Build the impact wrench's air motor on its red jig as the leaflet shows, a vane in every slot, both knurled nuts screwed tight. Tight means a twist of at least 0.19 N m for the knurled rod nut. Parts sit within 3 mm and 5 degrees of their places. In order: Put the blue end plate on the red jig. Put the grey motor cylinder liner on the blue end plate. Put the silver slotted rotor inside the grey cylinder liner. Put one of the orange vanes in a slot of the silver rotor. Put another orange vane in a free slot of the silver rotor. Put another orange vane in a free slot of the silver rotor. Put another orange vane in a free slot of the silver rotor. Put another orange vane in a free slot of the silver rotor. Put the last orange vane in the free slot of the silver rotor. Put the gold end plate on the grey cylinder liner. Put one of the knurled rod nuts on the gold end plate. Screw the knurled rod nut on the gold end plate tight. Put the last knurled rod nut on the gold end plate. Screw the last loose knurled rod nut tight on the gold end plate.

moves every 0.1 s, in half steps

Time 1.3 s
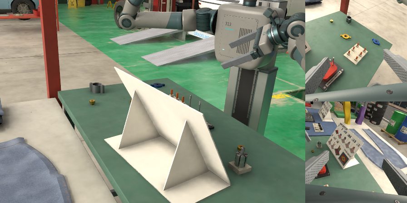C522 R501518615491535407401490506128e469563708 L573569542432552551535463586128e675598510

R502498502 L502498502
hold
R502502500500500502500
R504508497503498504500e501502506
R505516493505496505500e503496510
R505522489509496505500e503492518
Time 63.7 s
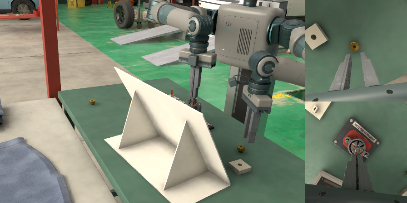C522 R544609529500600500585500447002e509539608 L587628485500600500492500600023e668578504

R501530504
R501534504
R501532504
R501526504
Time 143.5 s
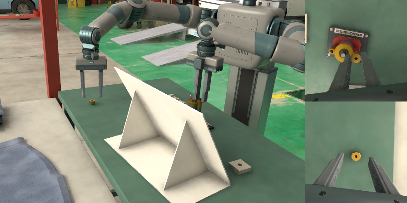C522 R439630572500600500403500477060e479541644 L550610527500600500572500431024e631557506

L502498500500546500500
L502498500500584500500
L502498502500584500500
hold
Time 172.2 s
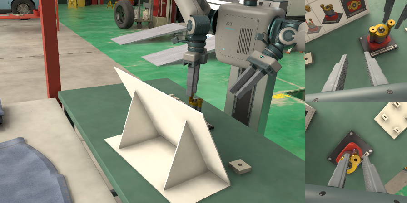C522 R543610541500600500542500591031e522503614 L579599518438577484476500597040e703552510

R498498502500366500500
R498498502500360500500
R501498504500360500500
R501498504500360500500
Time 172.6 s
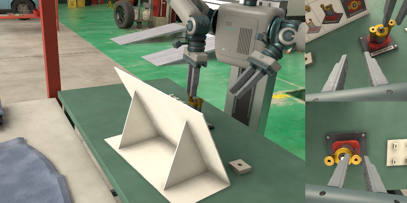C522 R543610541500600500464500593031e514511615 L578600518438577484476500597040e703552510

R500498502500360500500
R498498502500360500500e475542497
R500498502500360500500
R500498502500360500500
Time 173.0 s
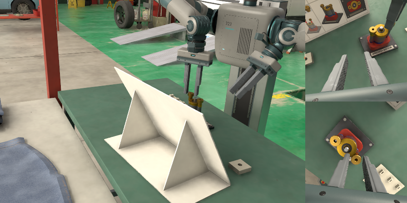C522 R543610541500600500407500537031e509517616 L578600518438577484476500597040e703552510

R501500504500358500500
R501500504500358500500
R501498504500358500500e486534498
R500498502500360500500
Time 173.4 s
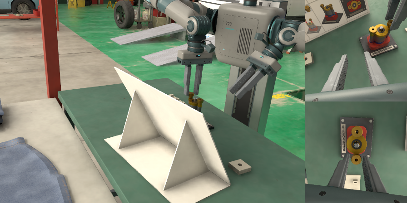C522 R543610541500600500410500456031e506524616 L578600518438577484476500597040e703552510

R500498502500360500500
R500498502500360500500
R499498504500358500500
R501498504500358500500e493530495
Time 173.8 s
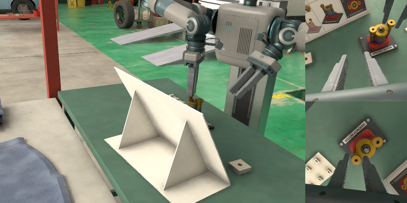C522 R543610541500600500472500404031e503529616 L578600518438577484476500597040e703552510

R501498504500358500500
R500498502500360500500
R498498502500360500500
R500500502500360502500e499522494
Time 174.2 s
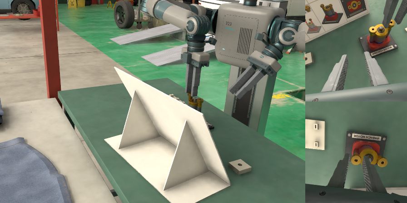C522 R543610541500600500552500414031e502533616 L579600518438577484476500597040e703552510

R499500504500358502500
R501498504500362502500
R501498504500378500500
R500498502500400500500
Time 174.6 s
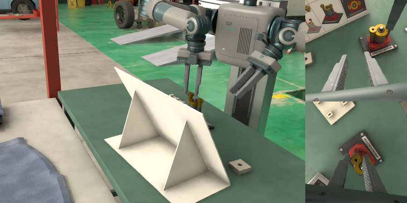C522 R543610541500600500597500478031e501536616 L579600518438577484476500597040e703552510

R500500502500436500500
R500498502
hold
hold
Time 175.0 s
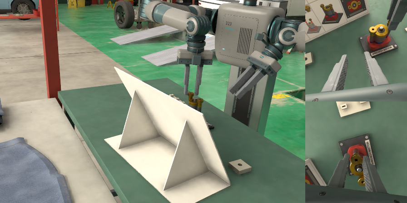C522 R543610541500600500600500506031e501538615 L578600518438577484476500597040e703552510

R501498504500500500500
hold
R501498504500514500479
R500498502500542500500
R500498502500576500500e506486499
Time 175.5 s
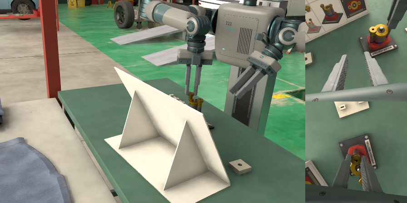C522 R543610541500600500600500498022e501538615 L578600518438577484476500597040e703552510

R500498502500608500500
R500498502500628500500
R500498502500638500500
R500498502500640500500
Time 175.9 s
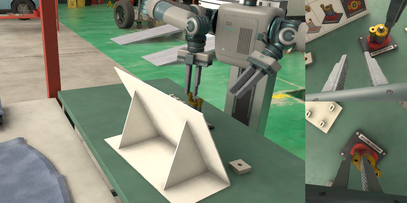C522 R543610541500600500576500435022e502534615 L579600518438577484476500597040e703552510

R500498502498640500500
R500498502498640500500e508478499
R500498502498642500500
R500498502498642500500
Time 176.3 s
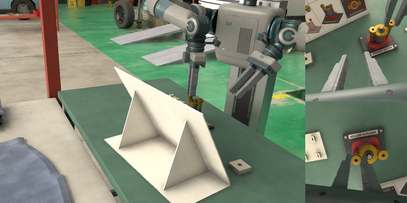C522 R543610541500600500504500400022e503531616 L578599518438577484476500597040e703552510

R498498502498642500500e512474498
R498498502498640500500
R499498504498640500500
R499498504500640500500
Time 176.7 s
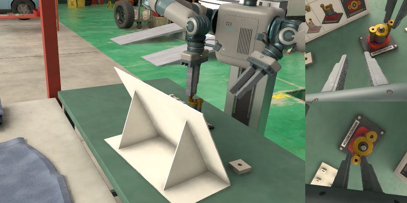C522 R543610541500600500429500430022e505526616 L579600518438577484476500597040e703552510

R499498504500642500500e518468497
R499498504500642500500
R501498504500642500500
R501498504500640500500
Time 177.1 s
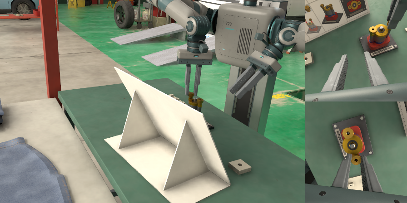C522 R543610541500600500400500505022e507520616 L579600518438577484476500597040e703552510

R501498504500640500500
R501498504500640500500
R501498504500642500500e531462493
R501498504500642500500
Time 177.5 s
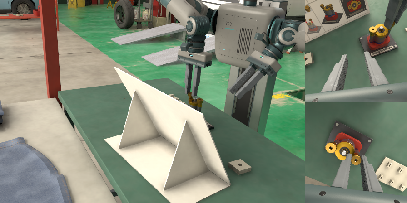C522 R543610541500600500436500577022e511514616 L578600518438577484476500597040e703552510

R501498504500642500500
R501498504500640500500
R501498504500640500500
R501498504500630500500
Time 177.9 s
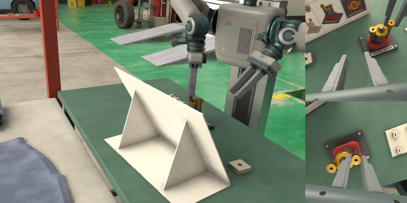C522 R543610541500600499514501599022e517507615 L578600518438577484476500597040e703552510

R501498504502614500500
R501498504502582500500
R501498504502546500500
hold
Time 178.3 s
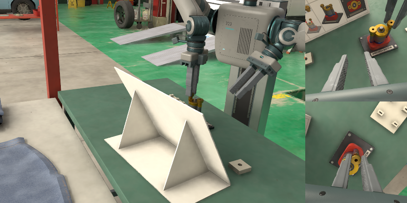C522 R543610541500600500563500577022e522503614 L579600518438577484476500597040e703552510

R501498504500504500500
hold
hold
R501496504500474500515
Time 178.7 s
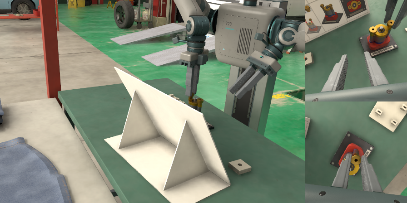C522 R543610541500600500564500576022e522503614 L578600518438577484476500597040e703552510

R501496504500446500509
R501496504500410500500
R501496504500388500500
R501496504500374500500
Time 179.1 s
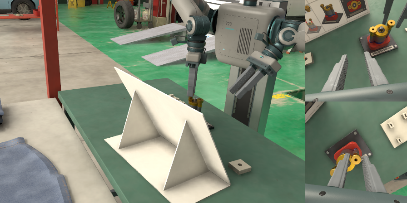C522 R543610541500600500518500598031e518506615 L578599518438577484476500597040e703552510

R501498504500370500500
R500498502500368500500e471540498
R500498502500368500500
R500498502500368500500
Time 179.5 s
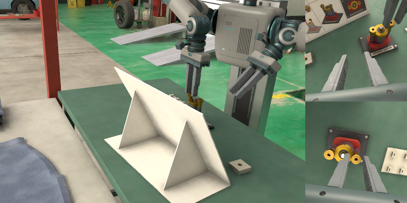C522 R543610541500600500452500588031e513512615 L578600518438577484476500597040e703552510

R498498502500368500500
R498498502500370500500
R498498502500370500500
R501498504500368500500
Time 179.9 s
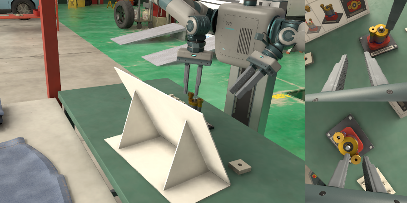C522 R543610541500600500402500521031e508519616 L578600518438577484476500597040e703552510

R503500504500368500500e486534498
R501498504500368500500
R500498502500368500500
R500498502500368500500
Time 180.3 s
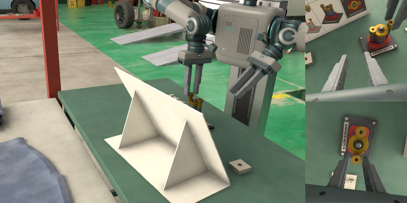C522 R543610541499600500416499446031e506524616 L579600518438577484476500597040e703552510

R500498502500368500500
R501500504500368500500e492528497
R501498504500368500500
R501498504500368500500
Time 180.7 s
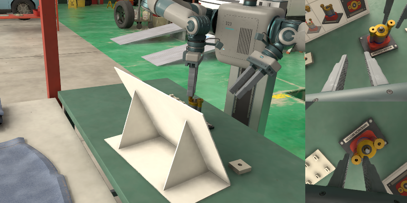C522 R543610541500600500478500402031e504529616 L578600518438577484476500597040e703552510

R500498502500368500500
R498498502500370500500
R498500502500370500500
R500498502500368500500e499520494
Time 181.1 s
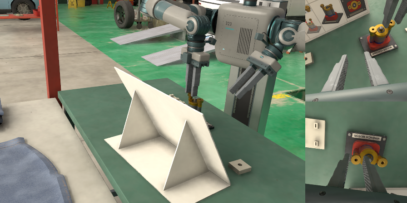C522 R543610541500600499552499415031e502533616 L578600518438577484476500597040e703552510

R501498504500368502500
R501498504500368502500
R501498504500372500500
R498498502500386500500
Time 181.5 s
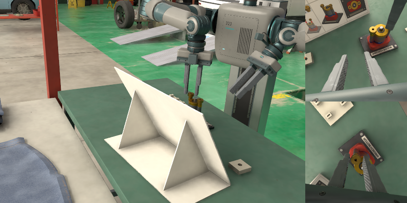C522 R543610541500600500597500475031e501536616 L579600518438577484476500597040e703552510

R500498502500406500500
R501498504500440502500
R501498504500470502500
hold
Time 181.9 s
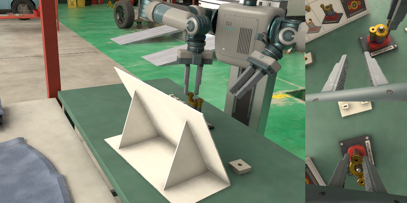C522 R543610541500600500600500510031e501538615 L578600518438577484476500597040e703552510

hold
hold
R500498502500526500479
R500498502500554500500
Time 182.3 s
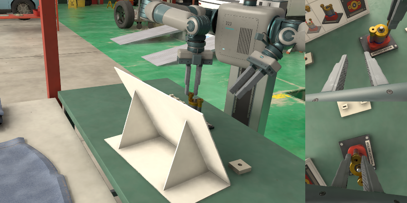C522 R543610541500600500600500503024e501538615 L578600518438577484476500597040e703552510

R500498502500590500500e508484497
R500498502498612500500
R500498502498626500500
R500498502498630500500
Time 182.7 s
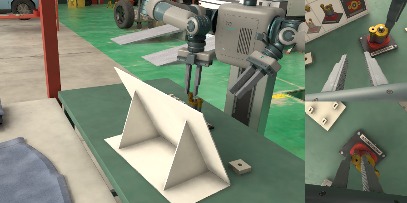C522 R543610541499600500582501442024e502535615 L578600518438577484476500597040e703552510

R500498502500632498500
R500498502498632498500
R500498502498632500500e508480499
R500498502498632500500
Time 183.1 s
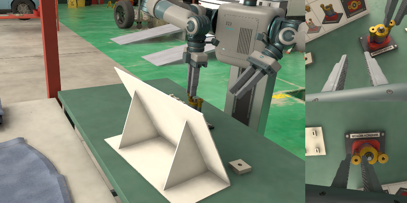C522 R543610541500600500518500402024e503533615 L578600518438577484476500597040e703552510

R500498502498632500500
R500498502498632500500
R498498502498632500500e512474498
R498498502498632500500
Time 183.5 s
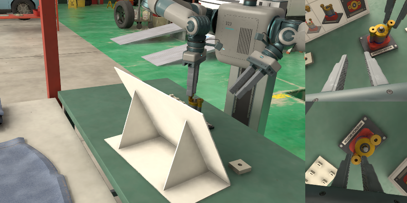C522 R543610541500600500444500417024e504529616 L578600518438577484476500597040e703552510

R498498502498632500500
R498500502498632500500
R498500502500632500500
R499500504500632500500e520470495
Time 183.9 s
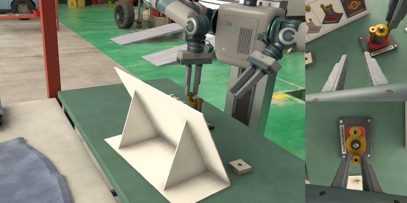C522 R543610541500600500402500480024e506524616 L579599518438577484476500597040e703552510

R499500504500632500500
R499500504500632502500
R499500504500632502500
R499500504500632502500
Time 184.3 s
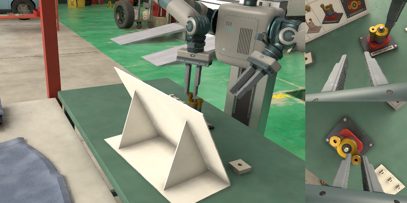C522 R543610541500600500416500555024e509518616 L579600518438577484476500597040e703552510

R501500504500632502500
R501500504500632500500
R501500504500632500500
R501500504500632500500e535466491
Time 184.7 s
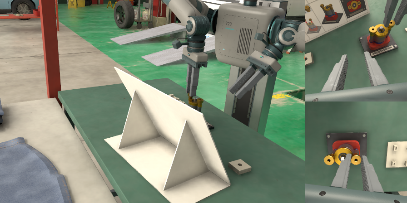C522 R543610541500600500479500598024e513512615 L578600518438577484476500597040e703552510

R501500504500632500500
R501500504500628500500
R501500504500614502500
R501500504500594502500
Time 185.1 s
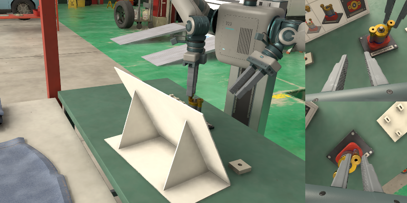C522 R543610541500600500549500587024e519506615 L578600518438577484476500597040e703552510

R501500504500560500500
R501500504500530500500
hold
hold
